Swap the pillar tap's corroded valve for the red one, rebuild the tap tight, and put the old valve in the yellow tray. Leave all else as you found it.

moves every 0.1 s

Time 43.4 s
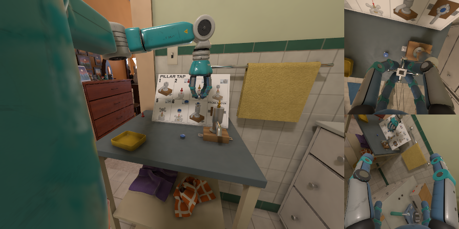C519 R613453196488541591598489518126t500427623i572500623m500572623r428500623e596492116 L527524364508599509574488566019t500516622i516500623m500484623r484500623e451480355 E555519

L450530507504500497500
L456537507499500500500
L462542506495500503500
L470548505492500505500
L478551504492500507500
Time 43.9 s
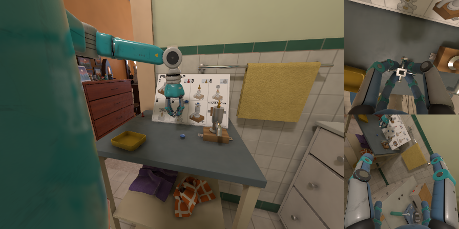C519 R613453196488540591598489518126t500427623i572500623m500572623r428500623e596492116 L505546368506600507575491566019t500516622i516500623m500484623r484500623e431480352 E555519

L486550503494500506500
L492544501496500503500
L496530500498500501500
L499517499
L500506499500500500500
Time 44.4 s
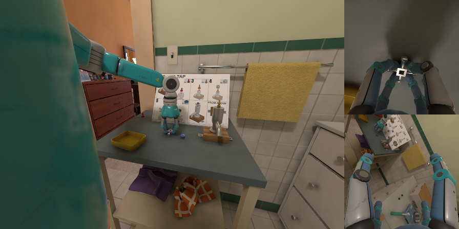C519 R613453196488541591598489518126t500427623i572500623m500572623r428500623e596492116 L500567369500600500575500566019t500516622i516500623m500484623r484500623e433491352 E555519

L500501499
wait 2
Lt500495498i492500496m500509496r509500496
Lt500499500i499500500m500501500r501500500
L500499500500499500500t500502500i501500500m500499500r499500500
Lt500503500i503500500m500497500r497500500
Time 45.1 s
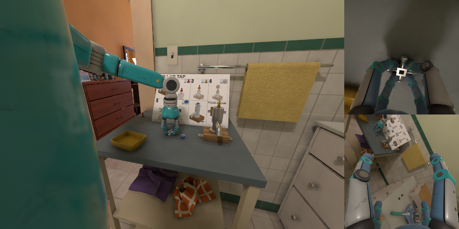C519 R613453196488541591598489518126t500427623i572500623m500572623r428500623e596492116 L501567369500600500575500567022t500518623i518500623m500483623r483500623e434491352 E555519

L500499500t500504500i504500500m500496500r496500500
L499495500t500508500i509500500m500491500r491500500
L499484500500501500500t500515500i516500500m500484500r482500500
L501472500501503500500t500512500i513500500m500487500r487500500
L505460499503511498500t500507500
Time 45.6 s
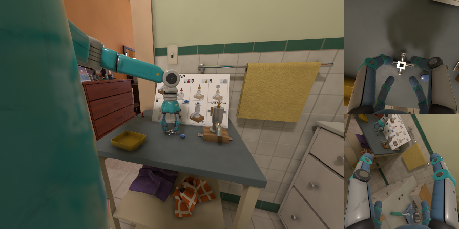C519 R613453196488541591598489518126t500427623i572500623m500572623r428500623e595492116 L501559369500600501577499564050t500532623i532500623m500469623r468500623e433488352 E555519

L510451498504519497500i503500500m500497500
L517449496507526496500
Re500499500 L525451495509532496500e507482502
L533455494509535498500
L538460493507537500500
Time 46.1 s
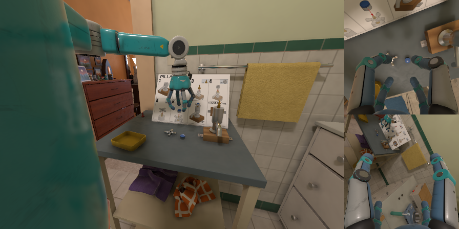C519 R613453196488541591598489518126t500427623i572500623m500572623r428500623e595492116 L514533366510599512599489512053t500533623i533500623m500467623r467500623e435478353 E555519

L543465492503538503500
L546469492500537507500
L550474492497536508500
L551479492494533508500
L545488492494526507500
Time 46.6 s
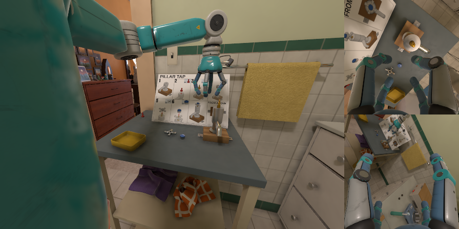C519 R613453196488541591598489518126t500427623i572500623m500572623r428500623e595492116 L540519361503600503586499449053t500533623i533500623m500467623r467500623e464480355 E555519

L537497493496519504500
L524508495498512502500
L512516497499507500500
L504523499500503499500
L500527499
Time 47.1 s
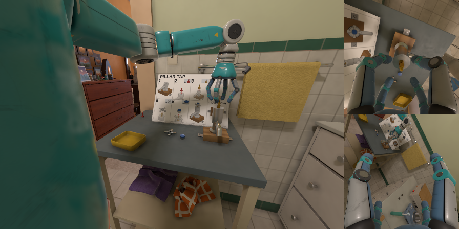C519 R613453196488541591598489518126t500427623i572500623m500572623r428500623e595492116 L550527359500600500576500436053t500533623i533500623m500467623r467500623e478483351 E555519

L499528499
L500525499500500500500
L500516499
L499506500
hold
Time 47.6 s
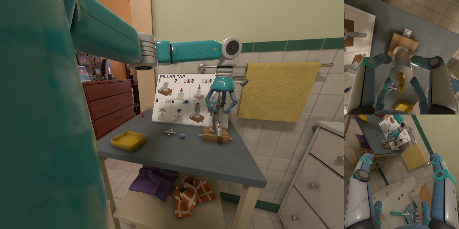C519 R613453196488541591598489518126t500427623i572500623m500572623r428500623e595492116 L550537359500600500576500436053t500533623i533500623m500467623r467500623e478488351 E555519

L499499500
hold
hold
Lt500496500i496500500m500504500r504500500
Li495500500m500505500r505500500
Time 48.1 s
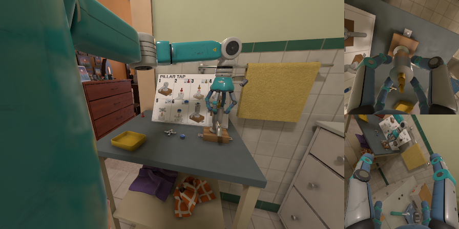C519 R613453196488541591598489518126t500427623i572500623m500572623r428500623e595492116 L550537359500600500576500436049t500531623i532500623m500468623r468500623e478488351 E555519

L499498499500499500500t500496500m500505500
Lt500496500i495500500m500505500r505500500
Lt500496500i495500500m500505500r505500500
Lt500496500i495500500m500505500r505500500
Lt500496500i501500500m500501500r505500500
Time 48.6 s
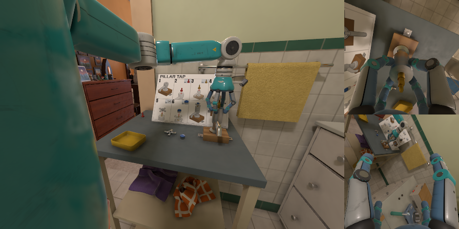C519 R613453196488541591598489518126t500427623i572500623m500572623r428500623e595492116 L549537359500600500577500436039t500526623i527500624m500473624r474500623e478488351 E555519

Lt500499500i498500499m500503499r502500499
L500499500500501500500t500494498i489500496m500512496r510500496
L500497500t500489495i481500493m500519492r516500493
L500486500r516500493
L499473500
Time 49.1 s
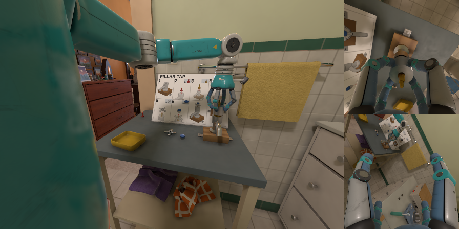C519 R613453196488541591598489518126t500427623i572500623m500572623r428500623e595492116 L550534359500600500576500436036t500525623i525500623m500475623r475500623e478487351 E555519

L499466499t500489495i483500493m500518492r517500493
L500466499t500490496i484500494m500517493r515500494
L499468499t500489495i483500493m500518492r517500493
L495471499t500488495i481500492m500520491r519500492
L483478493500502500500t500486494i478500491m500522490r521500491
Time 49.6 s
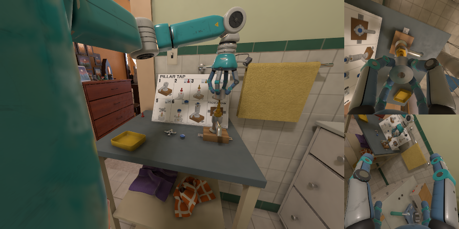C519 R613453196488541591598489518126t500427623i572500623m500572623r428500623e595492116 L548518359500600500576500435036t500525622i525500623m500475623r476500623e478479352 E555519

L468487485501505500500t500485494i477500490m500523489r522500490
L456498480501508500500
L450508477500511499500
L452521477500512499500
L457532479500513500500
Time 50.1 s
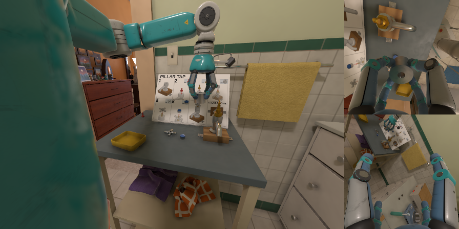C519 R613453196488541591598489518126t500427623i572500623m500572623r428500623e595492116 L525523348501600501563500423036t500524623i525500623m500475623r476500622e455479355 E555519

L465542483499514501500
L473548487499514501500
L480552490499513500500
L486554493499511500500
L492550496499509500500
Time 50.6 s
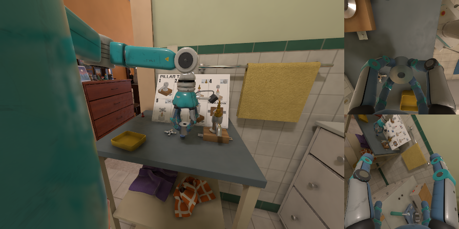C519 R613453196488541591598489518126t500427623i572500623m500572623r428500623e595492116 L513551343500600500543500410036t500524623i525500623m500475623r476500622e442487354 E555519

L496544497499507500500
L498530498
L499516499500501500500
L500506499
hold
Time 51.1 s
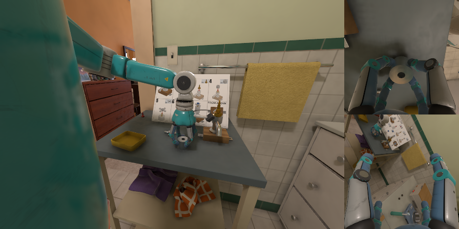C519 R613453196488541591598489518126t500427623i572500623m500572623r428500623e595492116 L513563342500600499539499408036t500524623i525500623m500475623r476500622e443494353 E555519

hold
L499498500
Lt500489495i483500493m500518493r516500493
Lt500496499i494500498m500506498r506500498
Lt500501500i501500500m500499500r499500500
L500498500501499500500t500502500i502500500m500498500r498500500
Lt500503500i503500500m500497500r497500500
Lt500504500i504500500m500496500r496500500
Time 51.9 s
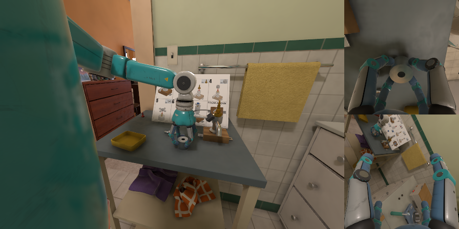C519 R613453196488541591598489518126t500427623i572500623m500572623r428500623e595492116 L513563343500600500540500408041t500527623i528500623m500472623r473500623e443494354 E555519

L499495499t500505500i504500500m500495500r495500500
L499485500
L500473500500502500500i502500500m500498500
L501461501500510500500
L504453502500519500500
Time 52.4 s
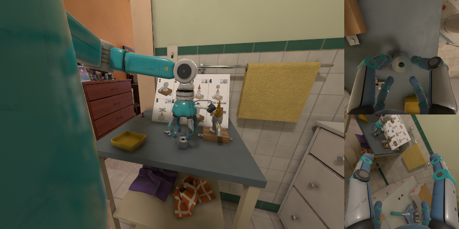C519 R613453196488541591598489518126t500427623i572500623m500572623r428500623e595492116 L513553343500600500534500406050t500532623i532500623m500468623r468500623e442489354 E555519

L509449505500528500500
L514449507500534500500
L521453511500538500500
L528458513500539500500
L535466516500540500500
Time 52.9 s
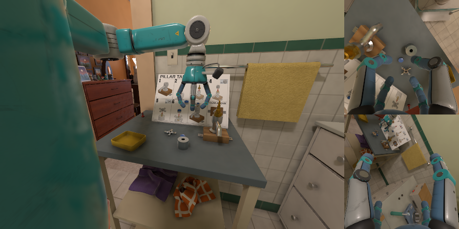C519 R613453196488541591598489518126t500427623i572500623m500572623r428500623e595492116 L522527347501600500472501404051t500532623i532500623m500468623r468500623e450481355 E555519

L540473518500540500500
L544482520500538501500
L546491521500534501500
L539501518500526500500
L528509513500517499500
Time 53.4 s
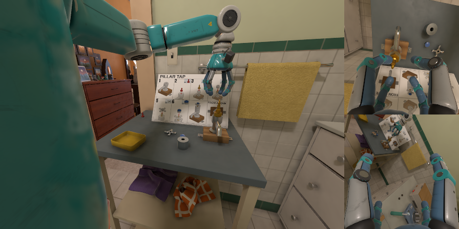C519 R613453196488541591598489518126t500427623i572500623m500572623r428500623e595492116 L545519357500600499420499440051t500532623i532500623m500468623r468500623e474480353 E555519

L515516507500510499500
L505522502
L500527500501501500500
L499528500
L499527499
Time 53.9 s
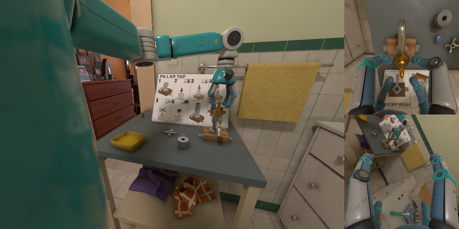C519 R613453196488541591598489518126t500427623i572500623m500572623r428500623e595492116 L550532359500600500415500448051t500532623i532500623m500468623r468500623e478486351 E555519

L499525499
L499516499
L499506500
hold
hold
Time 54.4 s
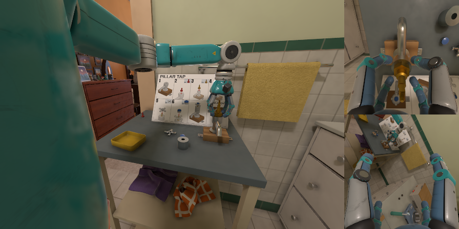C519 R613453196488541591598489518126t500427623i572500623m500572623r428500623e595492116 L549540359500600500415500448051t500532623i532500623m500468623r468500623e477490351 E555519

hold
Lt500492500i491500500m500509500r508500500
Lt500489500i488500500m500513500r511500500
L500499499500499500500t500488500i488500500m500513500r512500500
Lt500496500i496500499m500503499r504500500
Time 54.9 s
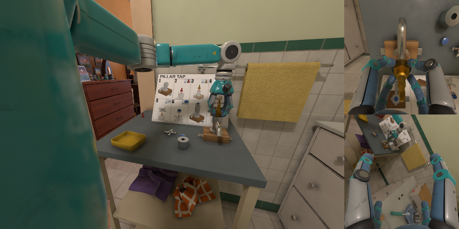C519 R613453196488541591598489518126t500427623i572500623m500572623r428500623e595492116 L550540359500600500415500447031t500522623i523500624m500478624r477500623e478490351 E555519

Lt500492497i488500495m500513495r512500496
L499498499500499500500t500485492i477500487m500524486r523500487
Lt500484492i477500488m500525487r524500487
Lt500485492i477500487m500524486r524500486
L499497499500501499500t500483490i475500484m500527483r527500484
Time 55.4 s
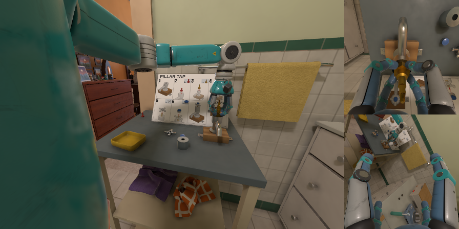C519 R613453196488541591598489518126t500427623i572500623m500572623r428500623e595492116 L550540359500600500416500446024t500518622i518500622m500481622r480500622e477490351 E555519

Lt500481489i472500482m500530480r530500481
L499497499500501500500t500482489i473500483m500529481r528500482
L499497499500499500500t500485492i476500487m500526485r525500486
L499497499500489500500
L499497499500477500500
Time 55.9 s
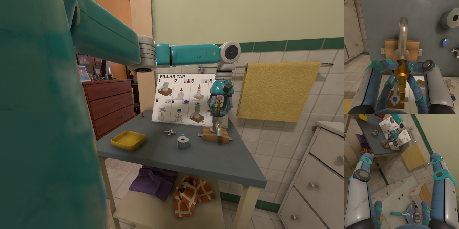C519 R613453196488541591598489518126t500427623i572500623m500572623r428500623e595492116 L549540359500600500418500442023t500518622i518500622m500481622r480500622e477490351 E555519

L499497499500462500500t500482490i473500482m500529481r528500482
L499497499501450500500t500480488i470500479m500531478r531500479
L499497499501445501500t500478486i467500476m500534475r534500476
L499497499500443501500
L499497499500443500500
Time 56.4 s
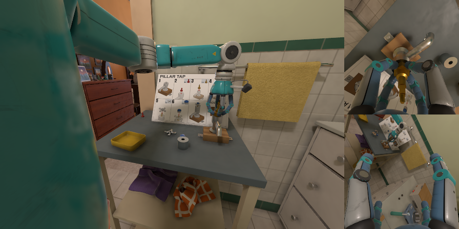C519 R613453196488541591598489518126t500427623i572500623m500572623r428500623e595492116 L550540359500600500493500400023t500518621i518500622m500481622r481500622e478491351 E555519

L499497499501444500500
L499497499501444500500
L499497499500444500500
L499497499500444500500
L499497498501444501500t500480488i470500479m500531478r530500479
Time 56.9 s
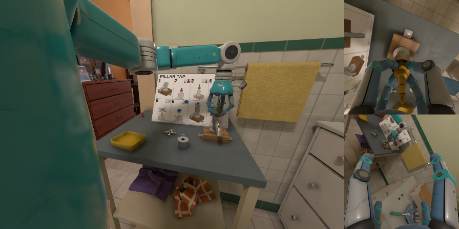C519 R613453196488541591598489518126t500427623i572500623m500572623r428500623e595492116 L550540360500600500583500444023t500518621i518500622m500481622r481500622e477492351 E555519

L499497498501444501500t500482489i472500481m500530480r529500481
L499497498500444500500t500484491i475500484m500527483r526500484
L499497498500444500500t500482489i472500481m500530480r529500481
L499497498500444500500t500479488i469500478m500533477r532500478
L499497498501444500500t500478486i467500476m500534475r533500476
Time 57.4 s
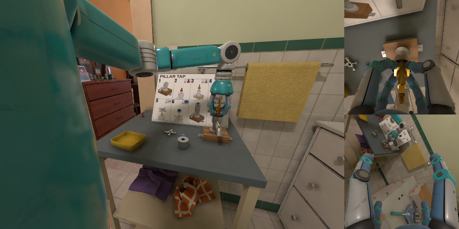C519 R613453196488541591598489518126t500427623i572500623m500572623r428500623e595492116 L549540360500600500590500544023t500518621i518500622m500481622r481500622e477494350 E555519

L500497498501444500500e502507498
L500497498500444500500
L500497499500444500500
L500497499500444500500
L500497499500444500500
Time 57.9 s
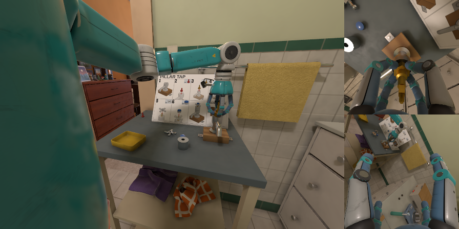C519 R613453196488541591598489518126t500427623i572500623m500572623r428500623e595492116 L549540359500600500506500600023t500518621i518500622m500481622r481500622e478497350 E555519

L500497499500444500500
L500497499500443501500t500481488i470500479m500531478r530500479
L500496499500443501500t500486493i476500486m500525485r524500486
L500497499501448500500t500484491i475500484m500527483r526500484
L500497500501468500500t500482490i471500481m500530480r529500481
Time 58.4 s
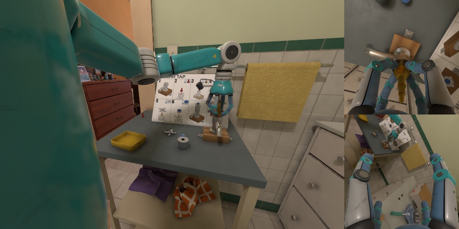C519 R613453196488541591598489518126t500427623i572500623m500572623r428500623e595492116 L549540359500600500418500557024t500518622i518500622m500481622r481500622e478499349 E555519

L500497500500488500500t500479487i468500477m500533476r532500478
Lt500480488i470500479m500532478r530500479
Lt500479487i468500477m500533476r532500478
Lt500483491i474500484m500527483r526500484
Lt500494498i490500496m500510496r510500496
Lt500501500i501500500m500499500r499500500
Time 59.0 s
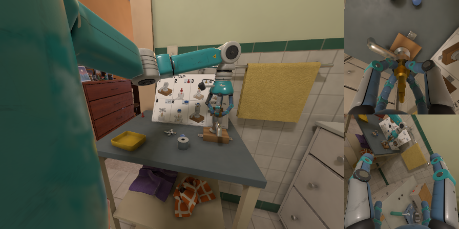C519 R613453196488541591598489518126t500427623i572500623m500572623r428500623e595492116 L550540359500600500412500547025t500519622i519500622m500481623r480500622e479500349 E555519

L500497500500501500500t500502500i502500500m500498500r498500500
Lt500503500i503500500m500497500r497500500
L499498499500501500500t500503500i503500500m500497500r496500500
L499499499500505500500t500506500i506500500m500494500r494500500
L499499500500525500500t500506500i506500500m500494500
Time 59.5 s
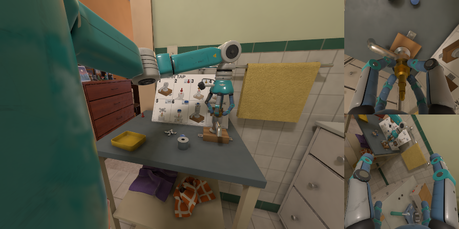C519 R613453196488541591598489518126t500427623i572500623m500572623r428500623e595492116 L550540359500600500416500555036t500525622i524500622m500476623r475500622e479499349 E555519

L499499500500546500500e499498501
L499499500500556499500t500502501i503500501r498500501
L499499499499558499500
L499498499500558500500
L500499499500558500500m500499500
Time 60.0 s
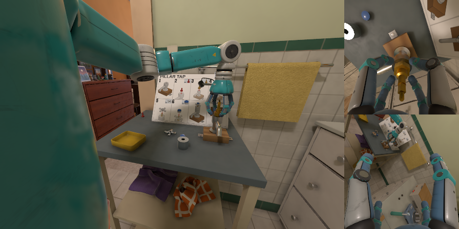C519 R613453196488541591598489518126t500427623i572500623m500572623r428500623e595492116 L550540359500600500505500600042t500528623i529500623m500472623r472500623e478497350 E555519

L500499500500558500500
L499499500499558500500
L499498500499558499500
L499499499500558499500
L499499499500558500500
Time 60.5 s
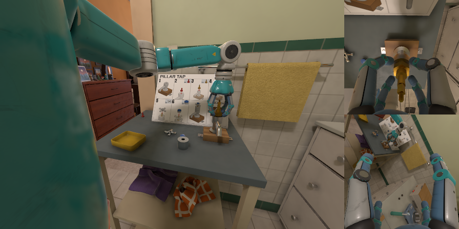C519 R613453196488541591598489518126t500427623i572500623m500572623r428500623e595492116 L550540359500600500591500542043t500528623i529500623m500472623r472500623e478494350 E555519

L499499500500558500500
L500498500499558499500e500500500
L500498499499558499500
L499499499500558500500
L499498500500559500500
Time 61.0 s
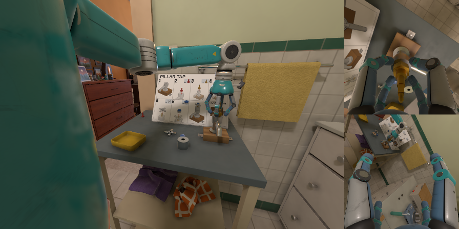C519 R613453196488541591598489518126t500427623i572500623m500572623r428500623e595492116 L550540359500600500579500439043t500528623i529500623m500472623r472500623e478492351 E555519

L499499500499559500500
L499499500499558499500
L500499499500558499500
L500498499500558499500
L499498499499558500500
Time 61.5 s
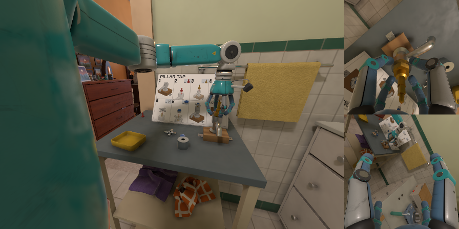C519 R613453196488541591598489518126t500427623i572500623m500572623r428500623e595492116 L550540359500600500482500402043t500528623i529500623m500472623r472500623e477490351 E555519

L499499500499558500500
L499499500500558500500
L499499500500554499500
L500498499500534499500
L500498499500512500500
